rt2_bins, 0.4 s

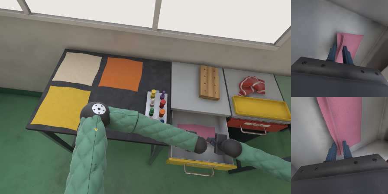R 675 -305 744, 41 0 -91, 91 -1 41, 20. L 674 -136 743, 40 0 -91, 91 -1 40, 20. Base. Camera 362 160 1709, 51 -2 -86, 8 -99 7

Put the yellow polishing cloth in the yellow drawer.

0 123 128 135 128 135 128 208 124 128 135 128 135 128 208 128 128 128
